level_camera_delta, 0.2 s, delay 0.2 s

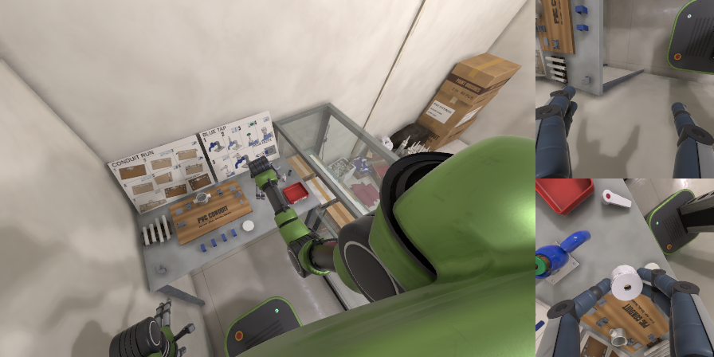R -31 819 525, -2 99 -14, -4 -14 -99, 32, tips 0 -25 144, 12 24 146, -12 24 146. L -295 789 5, -21 90 38, 43 43 -79, 126, tips 0 75 145, 12 -74 147, -12 -74 147. Camera 983, 0 80 60, 100 0 0

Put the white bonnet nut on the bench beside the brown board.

R495614485499494501485t500527489i500477492m500478493 L500500502
